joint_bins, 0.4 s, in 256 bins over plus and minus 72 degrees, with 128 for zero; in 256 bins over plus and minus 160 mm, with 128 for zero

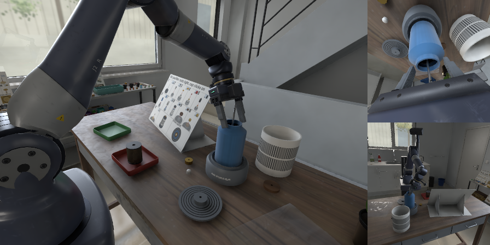R joints -5 44 66 -29 77 -71, 584 -56 206, -5 -47 -88, 100 -10 0, 75. Torso joints 570. Base. Camera 104 -372 438, 59 70 -40, 77 -64 3

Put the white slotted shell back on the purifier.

125 127 125 129 133 128 174 128 128 128 128
